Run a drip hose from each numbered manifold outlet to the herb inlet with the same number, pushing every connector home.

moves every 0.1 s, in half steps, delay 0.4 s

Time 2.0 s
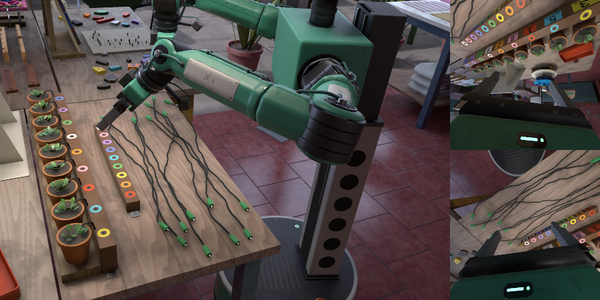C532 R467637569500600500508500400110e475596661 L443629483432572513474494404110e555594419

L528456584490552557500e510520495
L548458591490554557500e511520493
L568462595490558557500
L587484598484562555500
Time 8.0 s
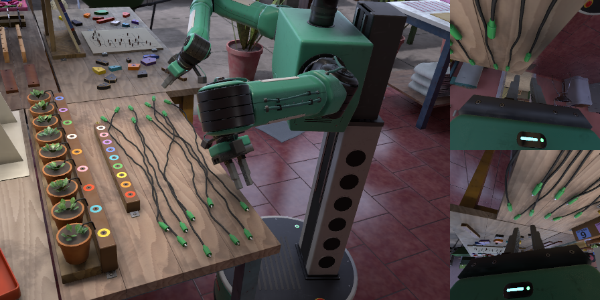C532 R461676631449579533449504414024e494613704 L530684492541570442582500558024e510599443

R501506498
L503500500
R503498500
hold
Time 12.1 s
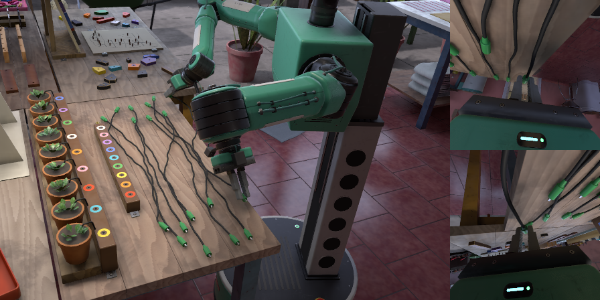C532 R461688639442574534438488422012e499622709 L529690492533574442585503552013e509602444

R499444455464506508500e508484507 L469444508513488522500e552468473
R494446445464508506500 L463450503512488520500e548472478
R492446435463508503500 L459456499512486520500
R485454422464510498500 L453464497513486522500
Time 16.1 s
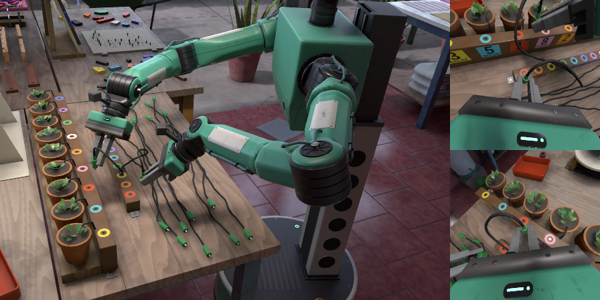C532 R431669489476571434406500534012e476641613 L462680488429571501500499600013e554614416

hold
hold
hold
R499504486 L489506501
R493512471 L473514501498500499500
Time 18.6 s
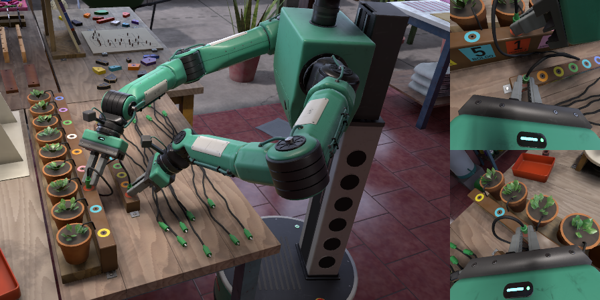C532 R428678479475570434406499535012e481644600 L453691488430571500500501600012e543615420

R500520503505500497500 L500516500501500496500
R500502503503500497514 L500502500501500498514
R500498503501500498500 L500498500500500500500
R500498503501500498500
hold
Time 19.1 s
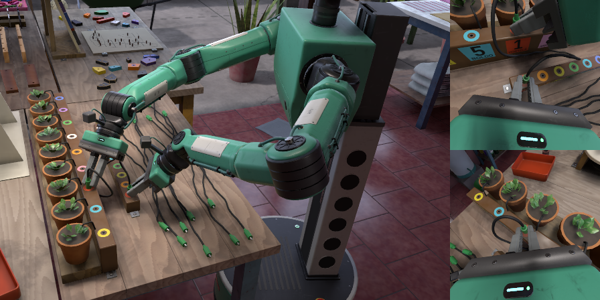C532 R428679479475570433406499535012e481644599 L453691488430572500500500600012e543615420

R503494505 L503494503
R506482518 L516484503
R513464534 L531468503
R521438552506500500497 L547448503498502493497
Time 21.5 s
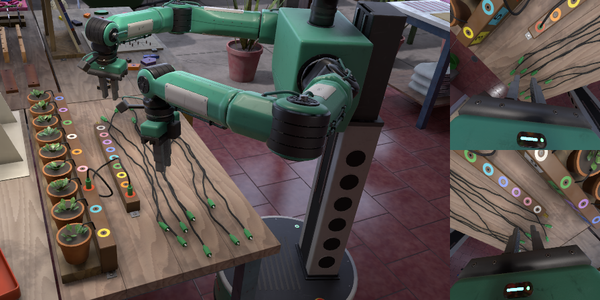C532 R424661569503599515404498528023e470614642 L477662475512598484537510592023e541596423

R486552606532498490500e500500494 L506546484489510470500
R487550602532498490500 L506544484489510470500
R489546590529498491500 L505542485491510474500
R494542563519498493500 L502538491494506482500
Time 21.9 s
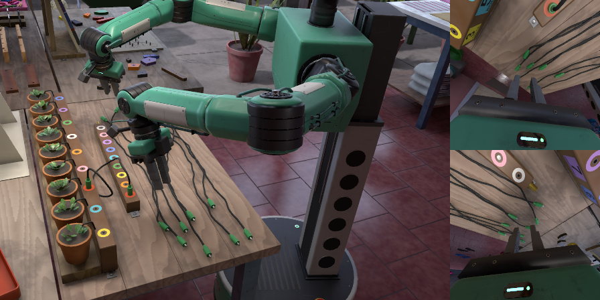C532 R420670594510592539404499527023e470607647 L477671470533591475547507588023e531596428

R497534531510498498500 L503530497497504492500
R501518511 L503516500
L504504501500500500500
hold
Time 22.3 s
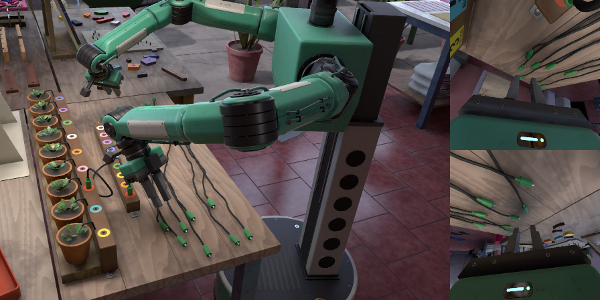C532 R417681615516580559403500525023e470609647 L478681466550579466554502584023e520600434

hold
R502500501 L500498503
hold
hold
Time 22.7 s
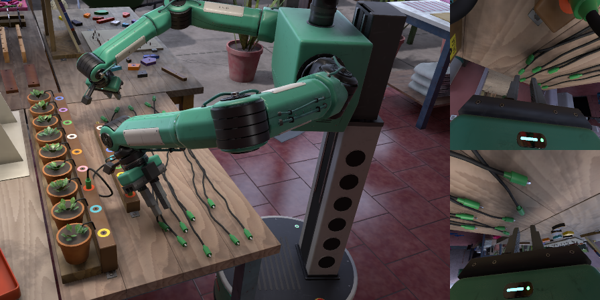C532 R416686619516577562403500525023e470612647 L478685465553577464556500583023e518602436

hold
R504514501500500500503 L503512503
R506530502500502500500 L503530505500502500500
R507544504 L505546507
R507548504 L503550508500502500500
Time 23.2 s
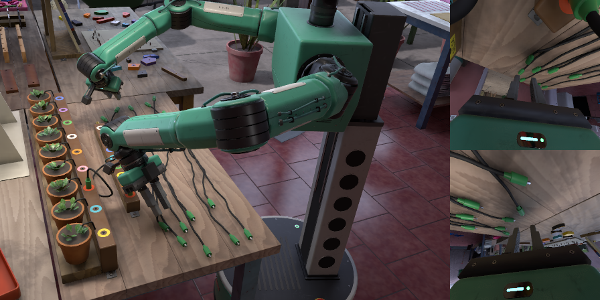C532 R416686619516577562403500525023e470612647 L478686465553577464555500583023e518602436

R506540502 L503540505e479518516
R503528503 L503526503
R503518503 L503518503
R503514503 L503516503
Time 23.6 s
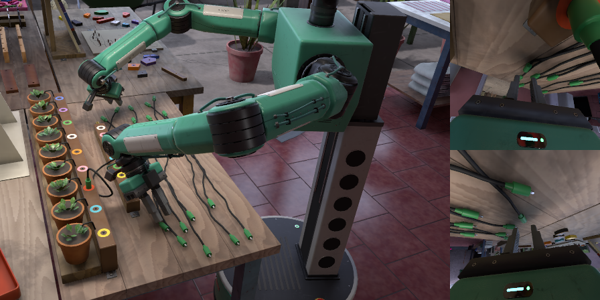C532 R417693619517577562403500525026e470615646 L478693466553577464556500583023e516605437

L502510501
R502506501 L502510501500500500500
hold
R502506501500500500474 L502510501499500502477
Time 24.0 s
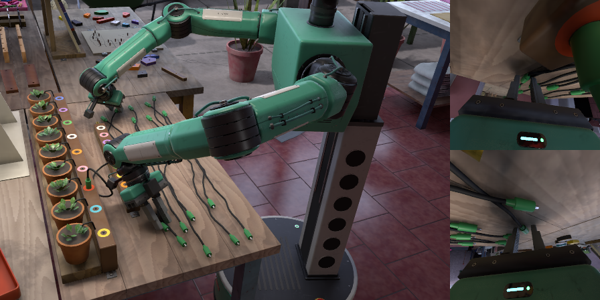C532 R417699619517577562403500526026e470620645 L479699466553577464557500582023e514608438

hold
hold
R500506503498500499500
hold
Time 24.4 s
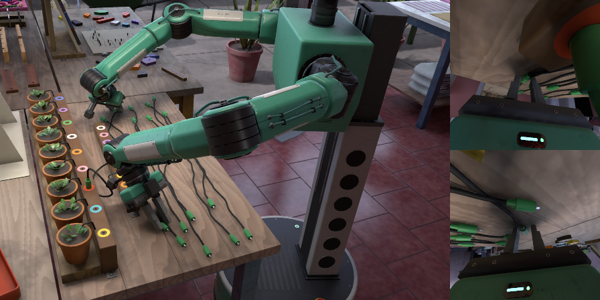C532 R417699619516576562403500526026e470620645 L479699466554576463557500582023e513608439

hold
L500500500500500500500
hold
hold
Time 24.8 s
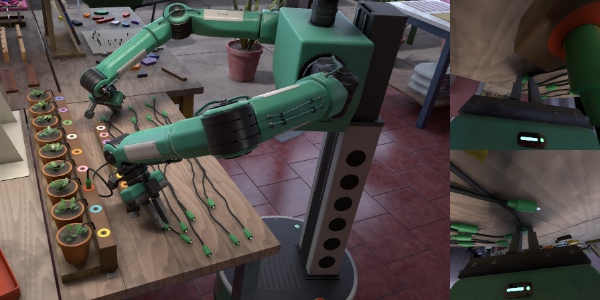C532 R417699619516576562403500526013e470620644 L479699467554576463557500582014e513608439

hold
L502498501500500500500
hold
hold
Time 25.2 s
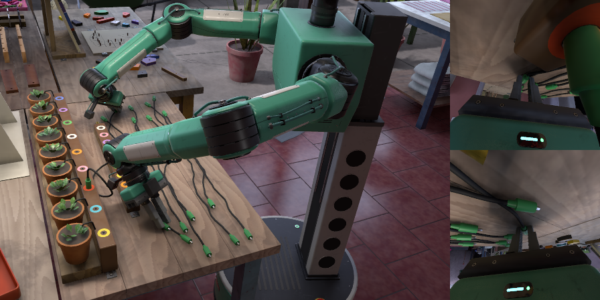C532 R417699619517576562403500526013e470620644 L479698467554575463557499582013e513608439

hold
hold
hold
hold
hold
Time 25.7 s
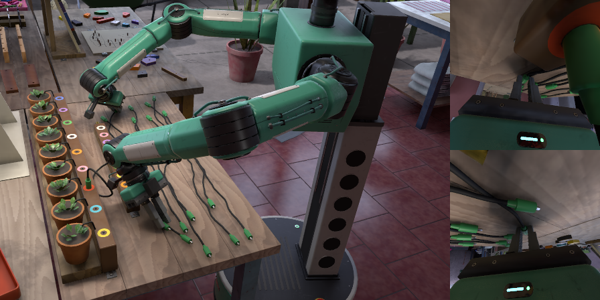C532 R417699619517576562403500526012e470620645 L479698467555575463557499582013e513608439

hold
L500498503500500500511
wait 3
L500496500499500502500
L500486497499500504500
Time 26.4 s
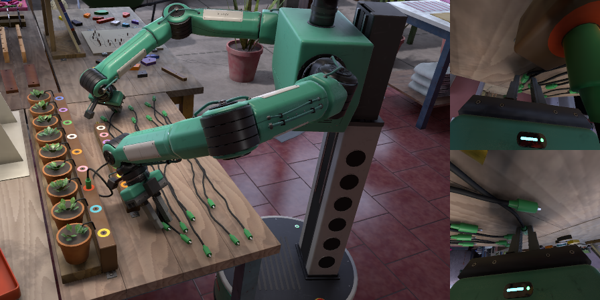C532 R417699619517576562403500526012e470620645 L479698467555576464557498582024e513608439

L500470497
L501448498
L500440500500498500500
L497450497
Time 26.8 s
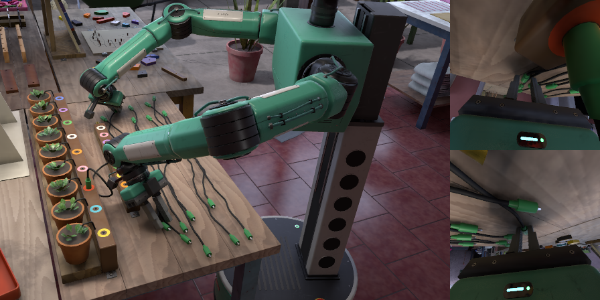C532 R417699619517576562403500526012e470620645 L479698467554576463557499582024e513608439

L497470495500498500500
hold
L500496500
hold
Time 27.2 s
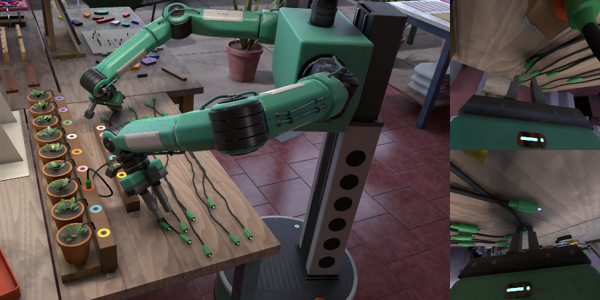C532 R417699619517576562403500526012e470620645 L479688466553577464556500583024e516604437

hold
L503514505500498500497
L505532507500494500500
L508546507498492499500
L508550507499492502500
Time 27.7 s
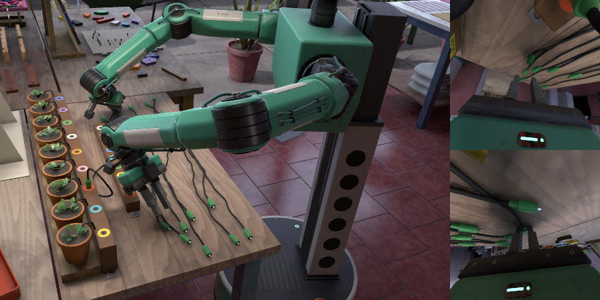C532 R417699619517576562403500526012e470620645 L478685465553577464556500583024e517602436

L505540507e488516508
L502526504500498500500e485512511
L500518503e487512510
L502516501e493508505
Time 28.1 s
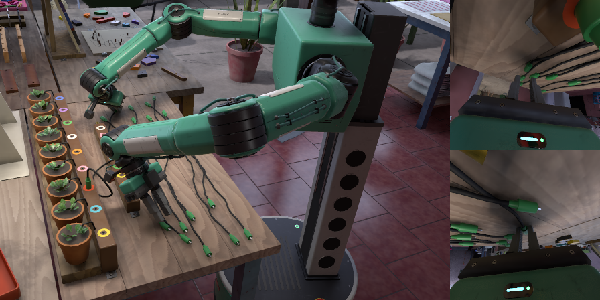C532 R417699619517576562403500526012e470620645 L479693466555576466552500585021e516606437

L502510501
L502508501499500502479
hold
hold
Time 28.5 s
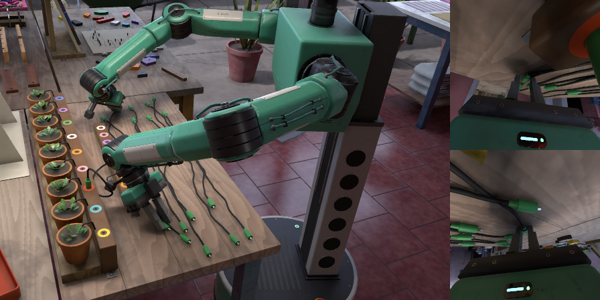C532 R417699619517576562403500526012e470620645 L480698466556576467551500586022e514608438

hold
hold
L500510497500500503500
hold
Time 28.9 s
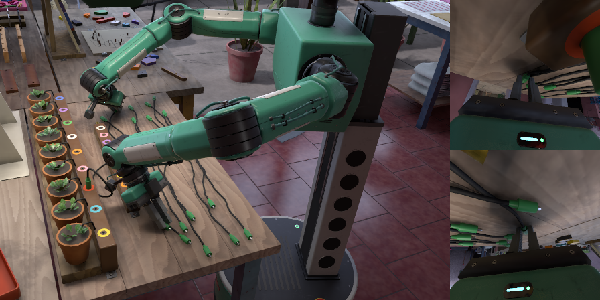C532 R417699619517576562403500526012e470620644 L480698467556576467551500586014e514608438

hold
R498486499497500503500 L497494500
R495464493498502509500 L493476502500500506500
R493444486497504519500 L488452508504498514500
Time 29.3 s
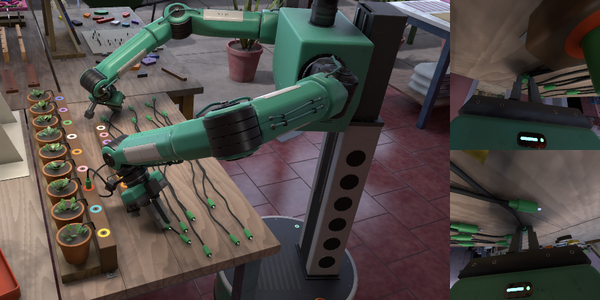C532 R417699619516576562403500526012e470620644 L480699467556576467551500586014e514608438

R495438485497504529500 L487436515505494522500
R493438484494504534500 L486432520506492526500
R490442484494506537500 L483436520508492528500
R487444484494506537500 L480438520509492529500
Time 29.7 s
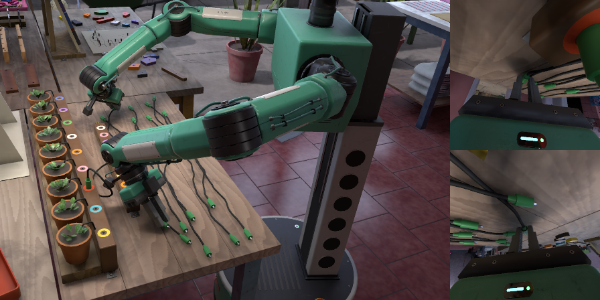C532 R416695618514578561404496526012e470618646 L478696467554578468551501586013e514608437

R486444483493506536500 L479440521508492531500
R486442480489504535500 L479442524508492531500e530474486
R484440476486504535500 L481444528509492529500
R480440467481502531500 L483450535509492529500
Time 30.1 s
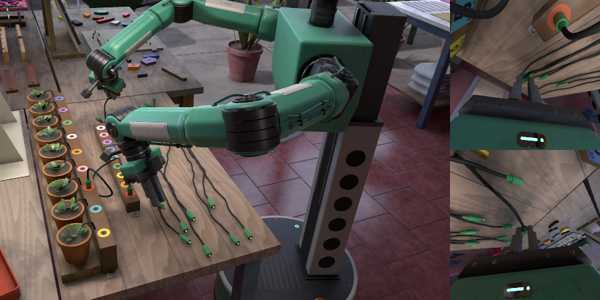C532 R414682614495581558409473531012e471608651 L474682471539588475545506589013e522601433

R477444462477498527500 L480456538508492531500
R475450458471494522500 L478462544508492531500
R472454455467492517500 L478466550509492529500
R474462454465492510500 L480472557509492529500
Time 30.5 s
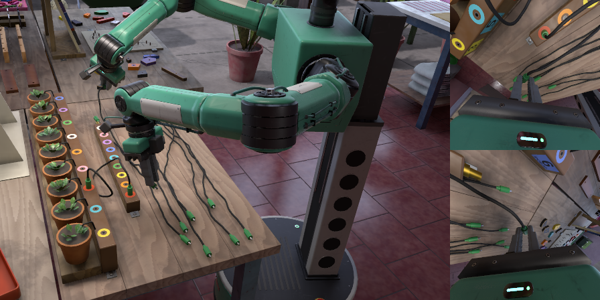C532 R410669609476582552420453537012e473599655 L470670476519597482538509592013e530596429

R474468454464490506500 L481478560509492529500
R475472452463486503500 L481482562509492529500e487486512
R477474454463486500500 L481482565508492531500e483488514
R478476455464486498500 L481482568508492531500e479490516
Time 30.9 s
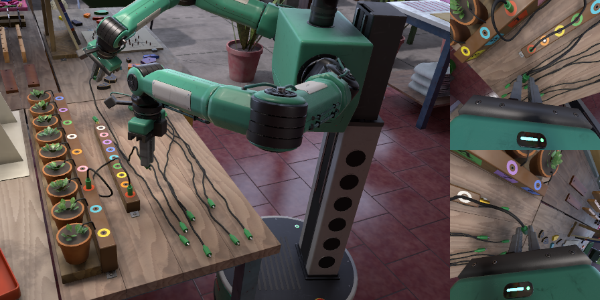C532 R404659599462587532425451544012e475595659 L465663485498599489530511595013e533595428

R478478455464486498500 L481488568509492529500
R481484457464486498500 L481494560509492529500
R486492461465486501500 L483502554508492531500
R489502467465486501500 L484512547508492531500
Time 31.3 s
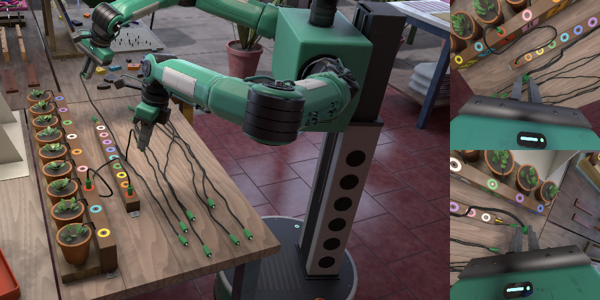C532 R399653588460591504421463549012e475597662 L460660498477597494522511597013e531592429

R493512471464484498500 L486522541508492531500
R498524475464484498500 L487534534509492529500
R501532480464486498500 L488544524509492529500
R503538484463486500500 L490552518507492529500e474544509
